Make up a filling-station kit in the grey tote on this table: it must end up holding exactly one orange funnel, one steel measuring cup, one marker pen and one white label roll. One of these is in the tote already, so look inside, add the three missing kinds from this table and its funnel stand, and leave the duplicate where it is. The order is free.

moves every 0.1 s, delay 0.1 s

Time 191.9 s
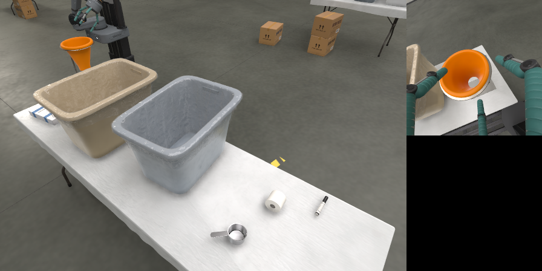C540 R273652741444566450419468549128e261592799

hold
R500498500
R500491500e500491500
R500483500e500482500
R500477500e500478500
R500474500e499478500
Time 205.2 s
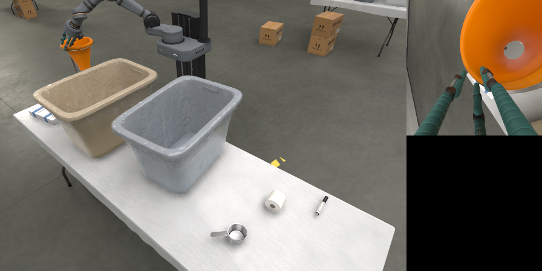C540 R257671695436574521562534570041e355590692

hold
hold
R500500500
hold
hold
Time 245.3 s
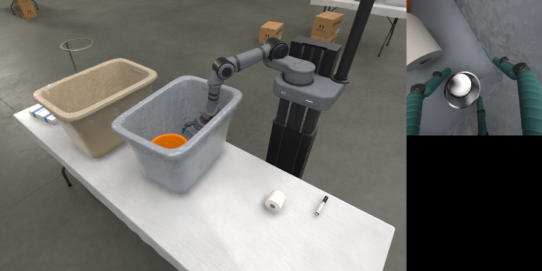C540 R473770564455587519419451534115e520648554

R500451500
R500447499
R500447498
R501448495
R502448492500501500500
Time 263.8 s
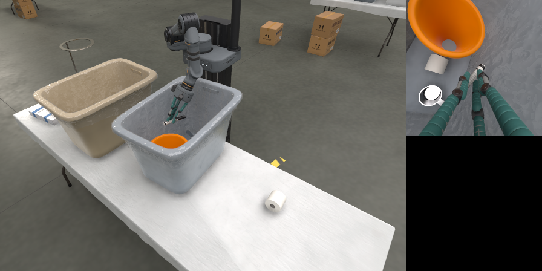C540 R448725547453583470430445454021e478603581

R497553499
R499553499
R500553499
R501553499
R501553499
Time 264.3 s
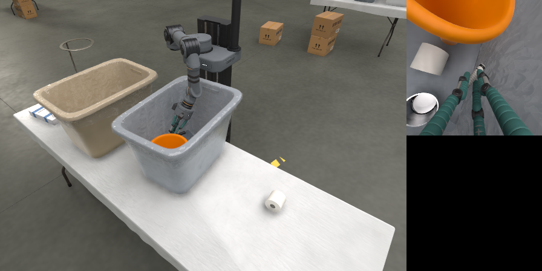C540 R447755547454584471430445454021e479631574

R501550499
R501541499
R501528499
R501514500e495514510
hold
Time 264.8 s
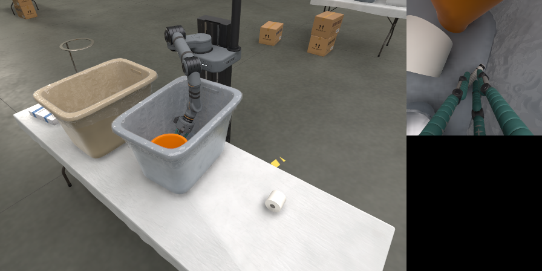C540 R447776547454584470430445454021e480655573

hold
hold
hold
hold
R500501500
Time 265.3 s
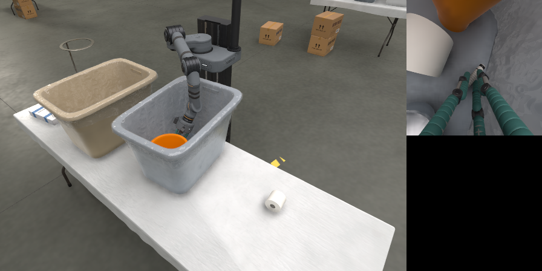C540 R447777547454584470430445454021e479656575

R500504500
R500506499
R500505499
R500505500
R500506501
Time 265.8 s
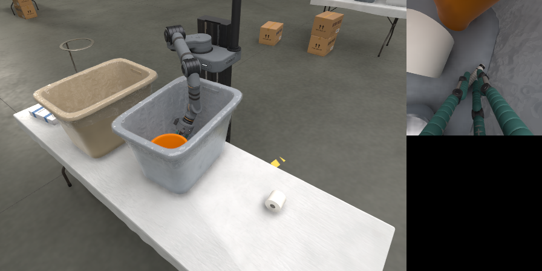C540 R447779547454584470430445454021e479658575

R500500500
hold
hold
hold
hold
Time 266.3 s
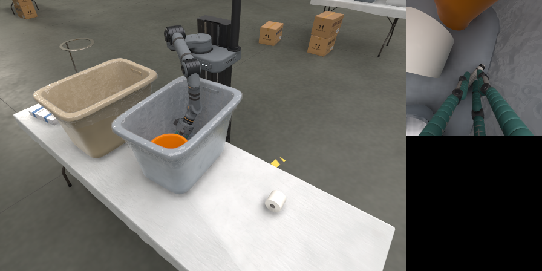C540 R447779547454584470430445454021e479659575

hold
R500500500500500500520
hold
R500499500
R500498500
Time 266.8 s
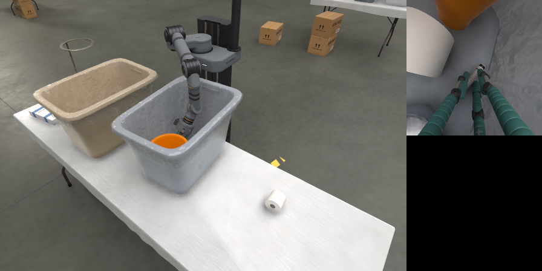C540 R447779547454584470430445454029e479659575

R500496500
R500486500
R500473500
R500459500
R499450500
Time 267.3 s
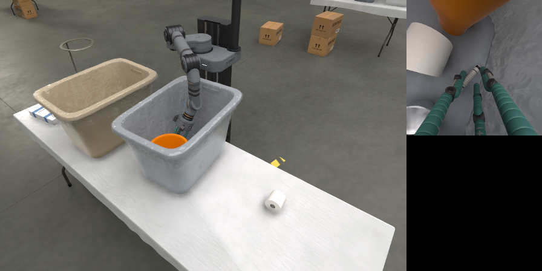C540 R447770547455584470430445454041e479652575

R500447500
R500446500
R500447499
R500447498
R502447497
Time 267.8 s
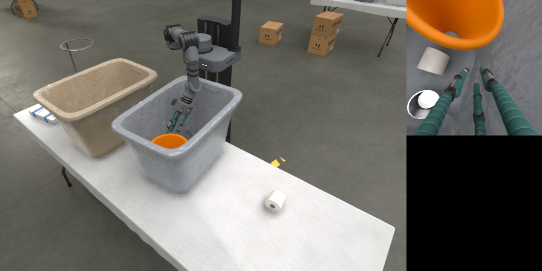C540 R447741547455584469430446454041e478624577

R504448497501501501513e499453509
R506452495499503501500e501457509
R507456495498505501527e504464507
R509458493497506501500
R510459492497506501528
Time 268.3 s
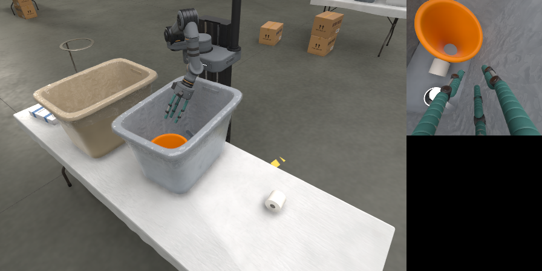C540 R450714545454583470428444459058e477599583

R511459491497506500500
R512459490497506500523
R512459491497506501500
R512459491497505501519
R512458491497505501500
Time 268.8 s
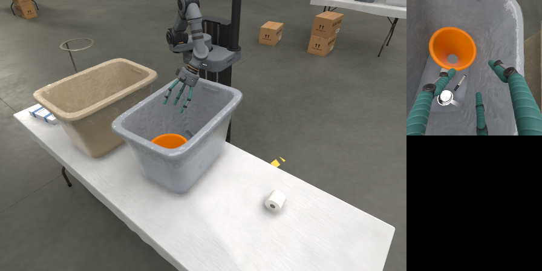C540 R456692540451581469424442470095e479582588

R512458491497506501523
R513459490497506500500
R512460490497506500515
R510466492498505501500
R508474494498503501500
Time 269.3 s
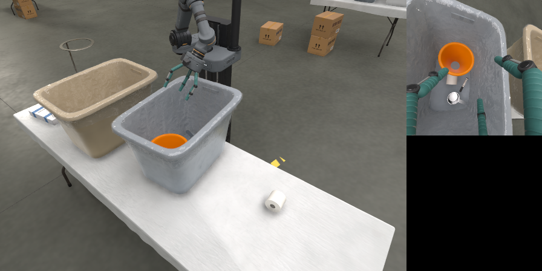C540 R462669535448580470421441481127e479572596

R505485496499502501500
hold
hold
hold
hold
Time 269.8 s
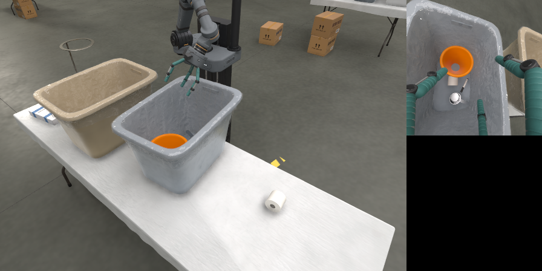C540 R464664534446579470421441483128e480571597

hold
hold
hold
hold
hold
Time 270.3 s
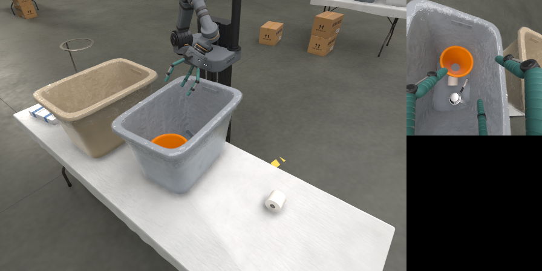C540 R464664534446579470421440483128e480571597

hold
hold
hold
hold
hold
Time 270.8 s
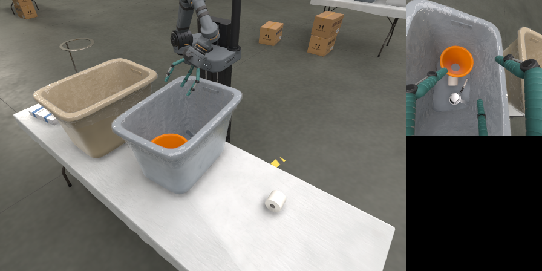C540 R464664534446579470421440483128e480571597

done
